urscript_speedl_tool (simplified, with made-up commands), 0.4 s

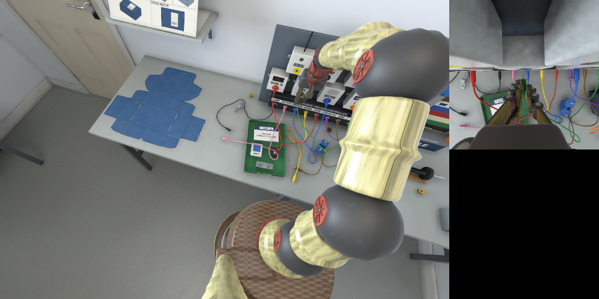R 354 714 599, 5 98 18, 95 0 -30, 11. Base. Camera 907, 0 90 43, 100 0 0

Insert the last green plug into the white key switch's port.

speedl(in_tool([0.032, 0.004, 0.005, 0.00, 0.00, 0.02]), a=5)
rq_move(255)
set_base([0.000, 0.000, 0.000])
